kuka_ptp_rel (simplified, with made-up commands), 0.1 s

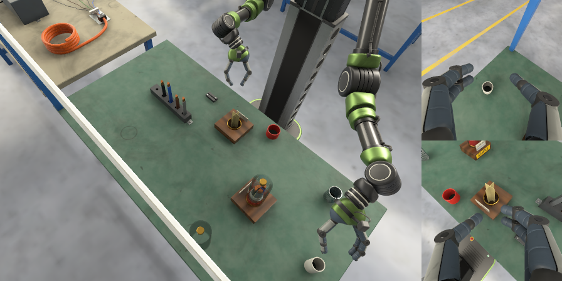R joints -11 -16 120 55 -93 48, 408 -13 183, 49 47 -73, 70 -71 1, 31, tips 0 -25 145, 12 24 147, -12 24 146. L joints 40 35 61 50 -60 58, 711 657 251, 60 48 -65, 62 -78 0, 64, tips 0 41 145, 12 -40 147, -12 -40 146. Torso joints 784. Base. Camera 1062 469 1039, -37 -35 -86, -72 69 3

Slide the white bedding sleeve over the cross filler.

R: PTP_REL {A1 -0.02, A2 0.06, A3 -0.04, A4 0.00, A5 0.01, A6 0.02}
R: GRIP(31.2)
L: PTP_REL {A1 0.07, A2 -0.18, A3 0.36, A4 -0.04, A5 -0.16, A6 0.10}
L: GRIP(63.8)
SET_torso({t1 -9.2})
